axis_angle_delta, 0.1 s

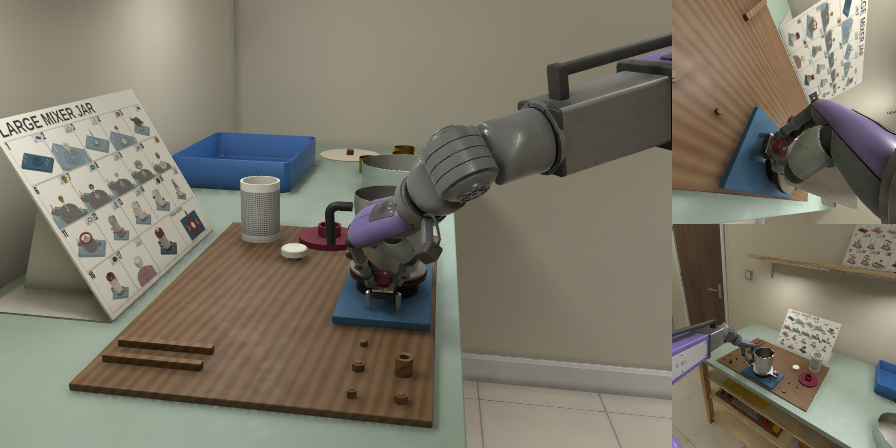R 670 93 75, -19 -48 -86, 93 -36 0, 21, tips 15 29 121, 25 64 123, 6 65 123, -8 28 65, -17 31 56. Base. Camera 707 933 406, 3 -95 -30, -100 -4 2

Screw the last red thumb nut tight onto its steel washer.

position: -0.1 -0.1 0.0; rotation: -0.01 0.01 1.00 9.0; gripper: 2.2; thumb: 0.0 -0.1 0.0; index: 0.0 0.1 0.0; middle: 0.0 0.0 -0.1; ring: 0.0 0.0 0.1; little: 0.0 0.0 0.0
